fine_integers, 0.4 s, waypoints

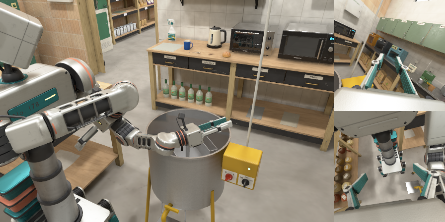R 375 20 1208, -64 0 -77, 0 100 0, 144. L 765 367 1166, 70 69 16, 65 -72 26, 40. Camera 973 -504 1748, -41 75 -51, 89 46 -3
37488,2042,120835,14,-24478,36,14389,76479,36696,116627,-15722,-9049,-20681,4004

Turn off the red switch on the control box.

37488,2053,120835,13,-24472,24,14389,76844,35068,112051,-17061,-6537,-13763,4003
